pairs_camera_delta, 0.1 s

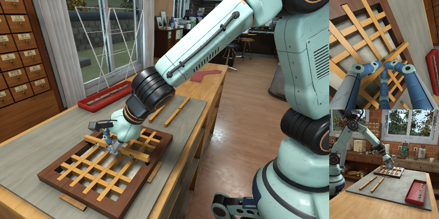R -160 103 529, -54 59 60, -2 -72 69, 9, tips 0 -14 146, 9 5 145, -12 7 147. Base. Camera 1275, 3 -87 -49

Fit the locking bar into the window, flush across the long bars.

position x=+1 y=+1 z=+1 rotation rx=-0.1 ry=+0.2 rz=-0.2 grip=-9 thumb thumb_x=+0 thumb_y=+4 thumb_z=-2 index index_x=+0 index_y=+0 index_z=+0 middle middle_x=+3 middle_y=-4 middle_z=-2 | base forward=+0 left=+0 turn_left=+0.0
